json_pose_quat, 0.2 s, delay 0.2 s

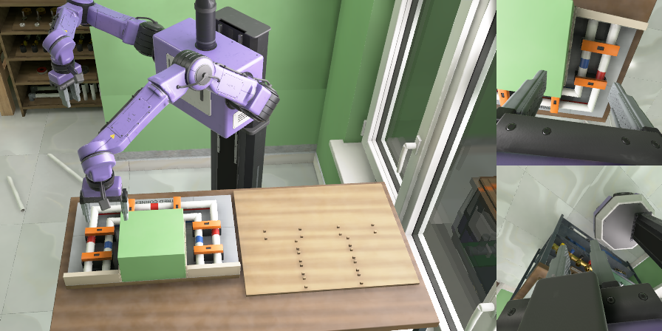R 385 -289 203, -1 -1 -100, -99 -11 1, 31. L 607 183 191, 1 0 -100, 75 -67 1, 88. Base. Camera 1131 1102 1349, -56 -46 -69, -67 74 4
{"right": {"position": [0.385, -0.289, 0.203], "rotation": [0.004, 0.744, -0.668, 0.000], "gripper": 0.031}, "left": {"position": [0.607, 0.183, 0.191], "rotation": [0.004, 0.913, 0.408, 0.004], "gripper": 0.088}, "base": [0.000, 0.000, 0.000]}

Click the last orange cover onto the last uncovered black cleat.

{"left": {"position": [0.495, 0.195, 0.225], "rotation": [0.001, 0.913, 0.407, -0.001]}}
